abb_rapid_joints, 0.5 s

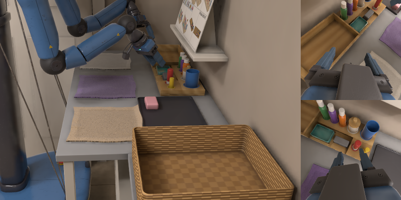R joints -22 4 114 -2 -79 -15, 549 -34 120, 60 20 -77, 53 -82 20, 51. L joints 33 14 101 45 -109 -73, 520 323 127, 36 -56 -74, -84 -54 0, 94. Torso joints 649. Base. Camera 361 -1495 624, 10 90 -42, 99 -9 4
T_ROB_R: MoveAbsJ [-22.1,4.4,114.0,-2.3,-79.0,-15.0], vmax, fine, tool0;
T_ROB_R: g_MoveTo 51.3;
T_ROB_L: MoveAbsJ [32.9,14.3,101.0,44.8,-108.7,-72.9], vmax, fine, tool0;
T_ROB_L: g_MoveTo 94.0;
Set_torso [648.9];
Set_base [0.0,0.0,0.0];

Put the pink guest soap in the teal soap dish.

T_ROB_R: MoveAbsJ [-12.1,6.0,113.5,7.1,-92.6,-40.0], vmax, fine, tool0;
T_ROB_R: g_MoveTo 55.3;
Set_base [-0.1,0.1,0.0];
